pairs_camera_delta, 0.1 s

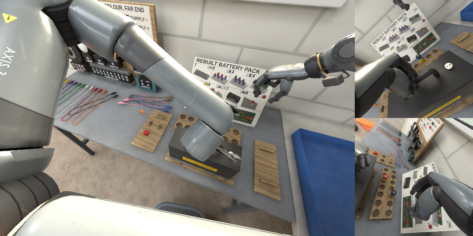R 318 -80 473, 0 62 78, -67 -58 46, 32, tips 16 22 123, 26 71 124, 6 71 124, -13 41 67. L 114 90 499, 3 59 81, -39 75 -53, 11, tips 17 -33 123, 25 -61 125, 6 -61 124, -14 -43 56. Base. Head 9 52. Camera 615, 0 -62 -78

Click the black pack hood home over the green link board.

R: position x=+0 y=+0 z=+0 grip=+1 thumb thumb_x=+0 thumb_y=+0 thumb_z=+0 index index_x=+0 index_y=+0 index_z=+0 middle middle_x=+0 middle_y=+0 middle_z=+0 ring ring_x=+0 ring_y=+0 ring_z=-1 | L: position x=+0 y=+9 z=+9 rotation rx=-0.1 ry=+0.0 rz=+0.1 grip=+2 thumb thumb_x=+0 thumb_y=+0 thumb_z=+0 index index_x=+0 index_y=-1 index_z=+0 middle middle_x=+0 middle_y=-1 middle_z=+0 ring ring_x=+0 ring_y=+0 ring_z=+0
